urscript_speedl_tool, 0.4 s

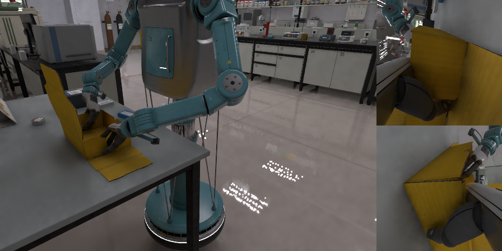R -442 421 950, -45 81 -38, 65 0 -76, 11, tips 15 35 125, 21 61 125, 4 60 125. L -297 428 757, -62 77 -18, 52 22 -83, 0, tips 13 -38 124, 21 -52 126, 4 -53 125. Base. Camera 1247, 0 41 91, 100 1 0

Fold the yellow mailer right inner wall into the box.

speedl(in_tool([0.002, -0.002, 0.005, 0.00, -0.10, -0.01]), a=5) # right
rq_move(255) # right
set_thumb([0.000, 0.019, -0.006]) # right
set_index([-0.002, -0.012, -0.004]) # right
set_middle([0.000, -0.007, -0.004]) # right
speedl(in_tool([0.000, 0.000, 0.000, 0.00, 0.00, 0.00]), a=5) # left
rq_move(254) # left
set_thumb([0.000, 0.000, 0.000]) # left
set_index([0.000, 0.000, 0.000]) # left
set_middle([0.000, 0.000, 0.000]) # left
set_base([0.000, 0.000, 0.000])
